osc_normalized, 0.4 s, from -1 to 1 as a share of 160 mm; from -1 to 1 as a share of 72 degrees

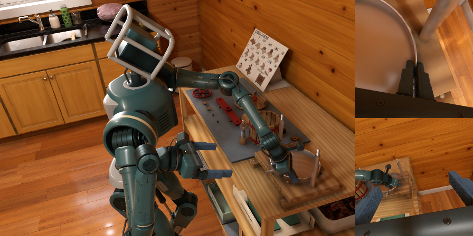R 353 -330 438, 87 39 -31, 41 -91 0, 110. L 627 -30 82, 51 -5 -86, -11 -99 -1, 4. Base. Camera 414 -1013 1047, -20 81 -55, 98 17 -10

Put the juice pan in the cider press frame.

[0.000, 0.000, 0.000, 0.000, 0.000, 0.000, -1.00, 0.004, -0.003, -0.006, -0.007, 0.004, -0.001, 0.63, 0.000, 0.000, 0.000]
